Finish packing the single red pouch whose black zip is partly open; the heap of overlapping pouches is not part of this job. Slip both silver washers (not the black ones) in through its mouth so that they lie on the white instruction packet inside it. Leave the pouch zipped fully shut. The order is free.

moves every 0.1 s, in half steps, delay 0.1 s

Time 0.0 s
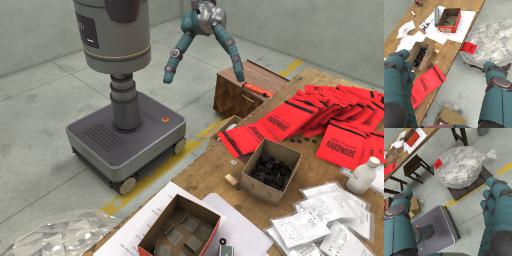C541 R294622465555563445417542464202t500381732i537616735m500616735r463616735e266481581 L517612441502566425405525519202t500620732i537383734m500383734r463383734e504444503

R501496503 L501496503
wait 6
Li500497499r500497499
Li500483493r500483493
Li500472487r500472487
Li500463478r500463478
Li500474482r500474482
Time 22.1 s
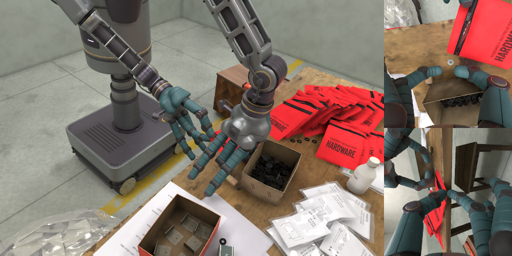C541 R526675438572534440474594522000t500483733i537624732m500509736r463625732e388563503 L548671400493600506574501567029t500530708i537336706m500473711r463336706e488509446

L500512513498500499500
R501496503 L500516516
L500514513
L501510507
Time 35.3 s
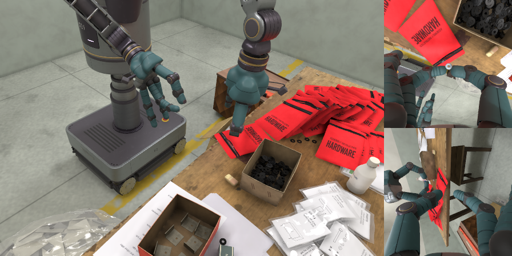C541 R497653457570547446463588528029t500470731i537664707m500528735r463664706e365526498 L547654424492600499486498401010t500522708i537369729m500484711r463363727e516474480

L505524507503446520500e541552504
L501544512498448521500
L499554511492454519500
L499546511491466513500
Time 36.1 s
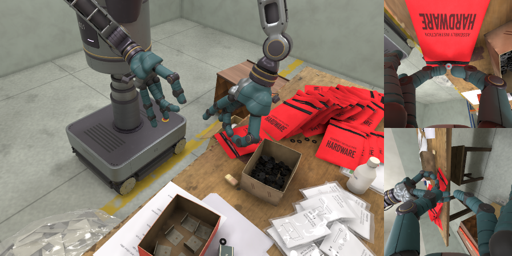C541 R497653457570547446463588528029t500470732i537664707m500528735r463664706e365526498 L547667425473595487541499409010t500522708i537368729m500484711r463363727e531490485

hold
Lm500505497
L500498504
L494504499
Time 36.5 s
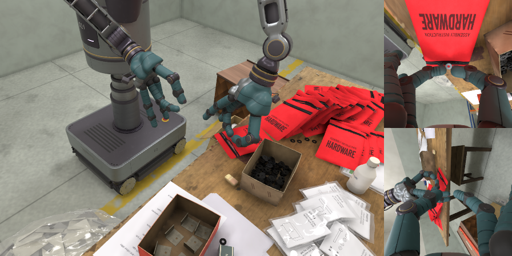C541 R497653457570547446463588528029t500470732i537664707m500528735r463664706e365526498 L547667425473595487541499409010t500522708i537368729m500484711r463363727e531490486

L486512492498502499500
L484516492
L490516497499502497500
L499510502
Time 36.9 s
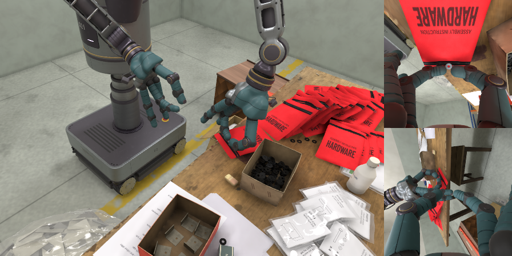C541 R497653457570547446463588528029t500470732i537664707m500528735r463664706e365526498 L544671424473595487540499408010t500522708i537368729m500484711r463363727e531493484

L504506505
L504502505
hold
hold
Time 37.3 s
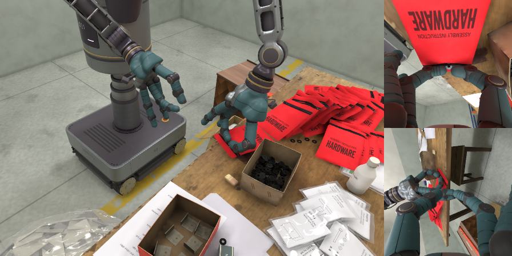C541 R497653457570547446463588528029t500470732i537664707m500528735r463664706e365526498 L545673424474596487539498408010t500522708i537368729m500484711r463363727e531494483

hold
hold
hold
hold
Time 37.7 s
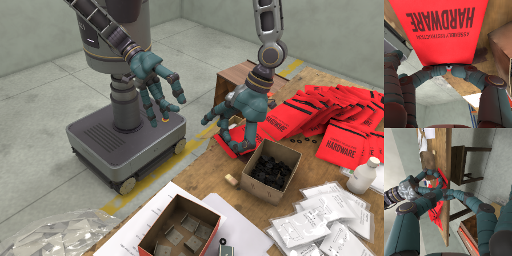C541 R497653457570547446463588528029t500470732i537664707m500528735r463664706e365526498 L545673424474596487540498408010t500522708i537368729m500484711r463363727e531494483

hold
hold
hold
hold
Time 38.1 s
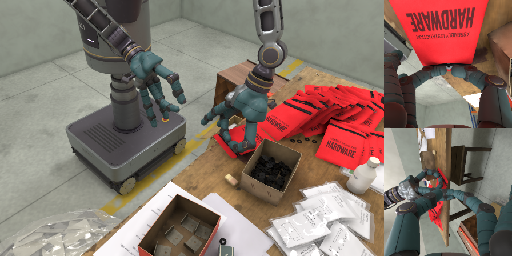C541 R497653457570547446463588528029t500470731i537664707m500528735r463664706e365526498 L545673424474596487540498408010t500522708i537368729m500484711r463363727e531494483

hold
hold
hold
hold
hold
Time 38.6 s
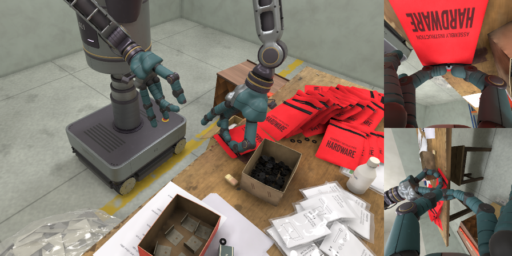C541 R497653457570547446463588528029t500470732i537664707m500528735r463664706e365526498 L545673424474596487540498408010t500522708i537368729m500484711r463363727e531494483

hold
hold
hold
hold
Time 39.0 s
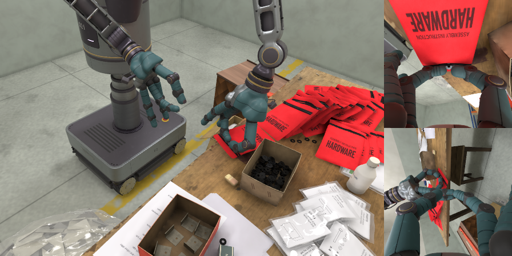C541 R497653457570547446463588528029t500470732i537664707m500528735r463664706e365526498 L545673424474596487540498408010t500522708i537368729m500484711r463363727e531494483

hold
hold
hold
hold
